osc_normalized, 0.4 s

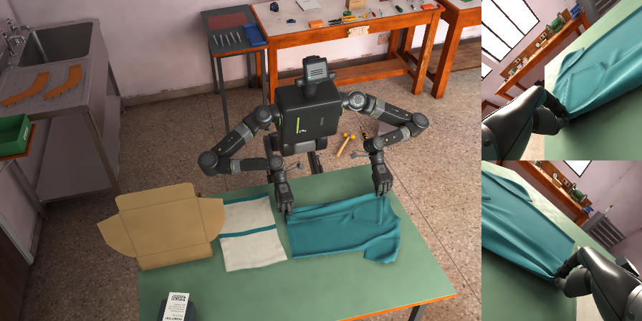R 429 -200 27, 20 0 -98, 98 0 20, 0, tips 17 39 124, 22 52 126, 8 51 126, -12 47 122, -28 49 109. L 430 218 27, 20 0 -98, -98 0 -20, 0, tips 15 -39 125, 22 -54 126, 5 -54 127, -12 -46 122, -27 -49 109. Base. Camera 1613 -520 1499, -73 8 -68, 19 98 -8

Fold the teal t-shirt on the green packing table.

[-0.079, 0.000, -0.006, 0.002, 0.151, 0.000, 1.00, 0.000, 0.000, 0.000, 0.000, 0.000, 0.000, 0.000, 0.000, 0.000, 0.000, 0.000, 0.000, 0.000, 0.000, 0.000, -0.082, 0.001, -0.004, 0.006, 0.161, 0.001, 1.00, 0.000, 0.000, 0.000, 0.000, 0.000, 0.000, 0.000, 0.000, 0.000, 0.000, 0.000, 0.000, 0.000, 0.000, 0.000, 0.000, 0.000, 0.000]
